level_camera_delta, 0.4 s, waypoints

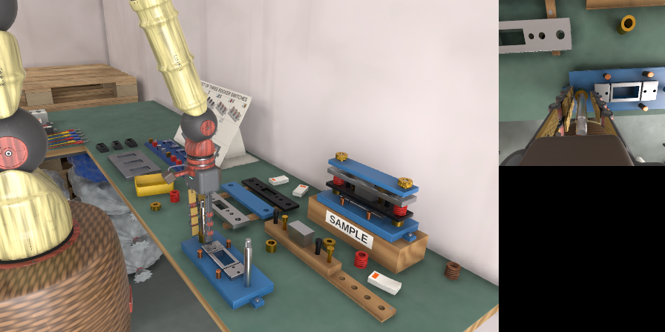R -105 515 816, 1 100 0, 55 0 -83, 37. Base. Camera 570, 1 38 92, 100 -2 0

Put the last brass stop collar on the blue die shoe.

R499418500500500500500 B500500500
